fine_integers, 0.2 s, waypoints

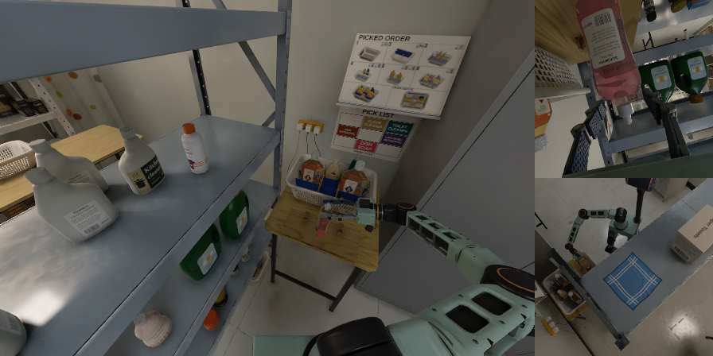R 553 -121 903, 34 90 -27, -94 35 1, 73. Base. Head 0 40. Camera 5 135 1536, 76 0 -65, 0 -100 0
55299,-12083,90341,-10923,15908,8406,7282,0,0,0,4,7017

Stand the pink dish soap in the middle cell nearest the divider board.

55266,-12114,90564,-10415,16863,7632,7281,48,-27,-2,88,6998
